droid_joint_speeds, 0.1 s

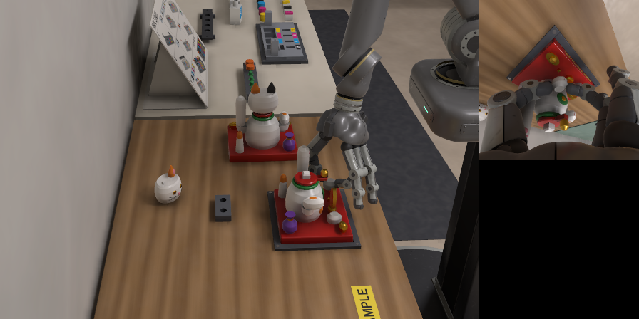R joints 8 22 33 144 -49 6 -68, 395 192 74, 17 22 -96, -72 70 4, 22, tips 0 -23 158, 30 96 176, 0 22 159, -30 95 176. Torso joints 762. Base. Camera 647 1365 904, -3 -84 -54, -100 4 0

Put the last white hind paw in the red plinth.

[-0.49, 0.09, -0.55, -0.02, -0.04, -0.26, 0.17, 0.95, 0.000, 0.000, 0.000, 0.000, 0.000, 0.000, 0.000, 0.000, 0.000, 0.000, 0.000, 0.000, 0.000, 0.000, 0.000, 0.00]
